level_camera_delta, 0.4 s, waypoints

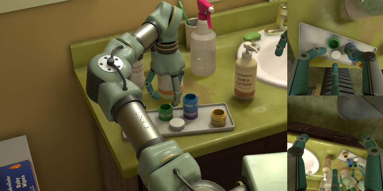R 347 597 982, 0 100 0, -100 0 -5, 142, tips 0 -82 147, 71 41 147, -71 41 147. L 25 763 1122, 0 100 0, 60 0 80, 54, tips 0 35 147, 30 -17 146, -30 -18 147. Base. Camera 853, -3 56 83, 100 6 0

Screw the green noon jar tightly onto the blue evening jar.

R501500500500500500500 L488525515499425500501t500500500i501500500m499500500 B500500500
